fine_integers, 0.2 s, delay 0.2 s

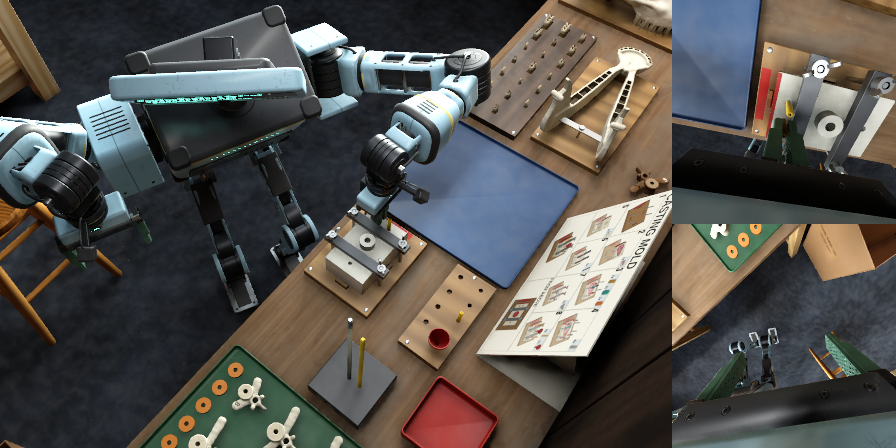R 380 -323 280, 0 0 -100, 0 -100 0, 110. L 447 195 105, 0 0 -100, 40 -91 0, 6. Base. Camera 1021 -187 1201, -47 22 -85, 45 89 -1
37987,-32254,27982,31412,-5,23,11000,44710,19518,10492,-30696,-6469,-6,649,0,0,0

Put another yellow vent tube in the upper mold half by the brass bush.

38007,-32237,27973,31411,-5,17,11000,44706,19505,10493,-30679,-6450,-13,1649,-4,9,0
